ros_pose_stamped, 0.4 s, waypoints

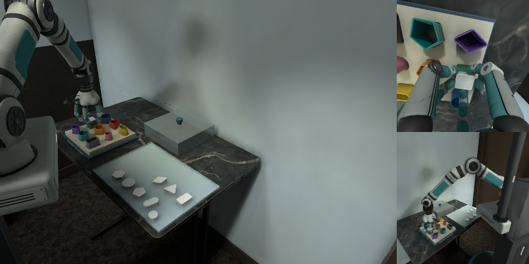R 280 572 821, -1 0 -100, 39 92 -1, 41, tips 0 -28 146, 25 -9 146, 18 23 146, -16 23 146, -22 -9 146. Base. Camera 255 -662 1455, 37 77 -51, 91 -41 4
pose: {position: {x: 0.2803, y: 0.5721, z: 0.8205}, orientation: {x: -0.198, y: -0.980, z: 0.003, w: 0.005}}
gripper: {position: 0.0406}
thumb: {thumb_x: 0.0000, thumb_y: -0.0276, thumb_z: 0.1462}
index: {index_x: 0.0247, index_y: -0.0090, index_z: 0.1461}
middle: {middle_x: 0.0183, middle_y: 0.0232, middle_z: 0.1462}
ring: {ring_x: -0.0161, ring_y: 0.0225, ring_z: 0.1464}
little: {little_x: -0.0224, little_y: -0.0086, little_z: 0.1462}
base: {forward: 0.0000, left: 0.0000, turn_left: 0.000}

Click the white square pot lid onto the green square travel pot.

pose: {position: {x: 0.2802, y: 0.5705, z: 0.8354}, orientation: {x: -0.198, y: -0.980, z: 0.002, w: 0.004}}
gripper: {position: 0.0466}
thumb: {thumb_x: 0.0000, thumb_y: -0.0309, thumb_z: 0.1463}
index: {index_x: 0.0283, index_y: -0.0096, index_z: 0.1462}
middle: {middle_x: 0.0204, middle_y: 0.0263, middle_z: 0.1463}
ring: {ring_x: -0.0183, ring_y: 0.0260, ring_z: 0.1464}
little: {little_x: -0.0264, little_y: -0.0092, little_z: 0.1462}
base: {forward: 0.0000, left: 0.0002, turn_left: -0.001}
